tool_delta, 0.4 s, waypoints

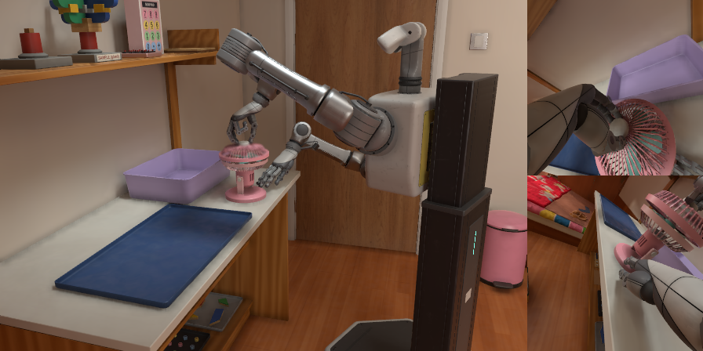R 66 595 1739, -4 100 -3, -74 -5 -67, 39, tips 30 105 101, 29 155 104, 5 166 110, -19 157 105. L -83 378 1630, -1 100 0, 99 1 13, 33, tips 14 -26 134, 26 -74 136, 6 -75 135, -11 -47 60. Base. Camera 594, -1 30 95, 100 3 0

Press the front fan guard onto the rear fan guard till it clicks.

R500499506505501500485t500499501m500489512r501499500 L500501512500501500485t498483496i499510498m500507498r500500500 B500500500
